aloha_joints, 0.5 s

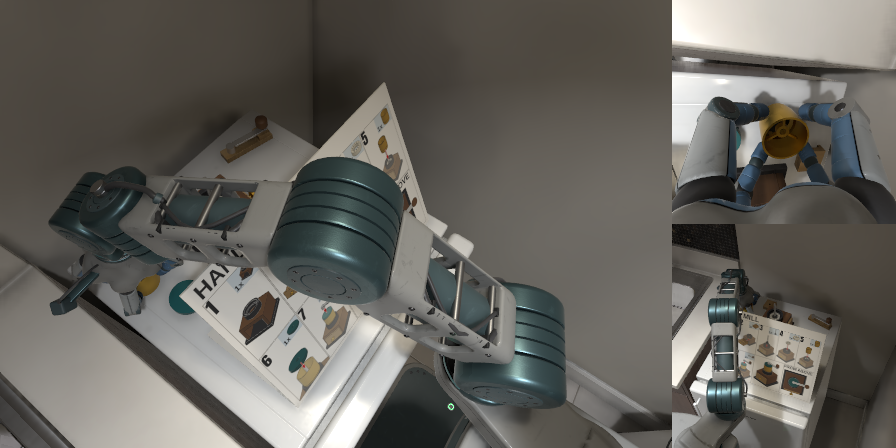R joints 18 -39 44 74 5 46 57, 738 123 47, 28 4 -96, 74 -65 19, 60, tips 0 -40 157, 39 0 157, 0 39 157, -41 0 157. Torso joints 576. Base. Camera 335 161 696, 25 -42 -87, -82 -57 5
[0.310, -0.674, 0.767, 1.296, 0.090, 0.802, 0.991, 0.37, 0.000, -0.040, 0.157, 0.039, 0.000, 0.157, 0.000, 0.039, 0.157, -0.041, 0.000, 0.157, 0.576, 0.000, 0.000, 0.000]

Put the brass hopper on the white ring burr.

[0.307, -0.670, 0.743, 1.292, 0.092, 0.828, 0.988, 0.26, 0.000, -0.032, 0.155, 0.027, 0.000, 0.154, 0.000, 0.027, 0.154, -0.029, 0.000, 0.154, 0.576, 0.000, 0.000, 0.000]
